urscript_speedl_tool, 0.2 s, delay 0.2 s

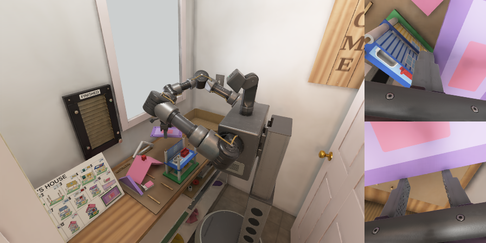R -112 659 1149, 0 100 2, -100 0 5, 49. L -120 660 1001, -1 100 -1, 3 1 100, 0. Base. Camera 924, -1 48 88, 100 1 0

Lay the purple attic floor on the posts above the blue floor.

speedl(in_tool([0.072, -0.011, -0.001, 0.00, 0.00, -0.55]), a=5) # right
rq_move(143) # right
speedl(in_tool([-0.089, -0.071, 0.002, -0.03, 0.01, -0.56]), a=5) # left
rq_move(255) # left
set_base([0.000, 0.000, 0.00])
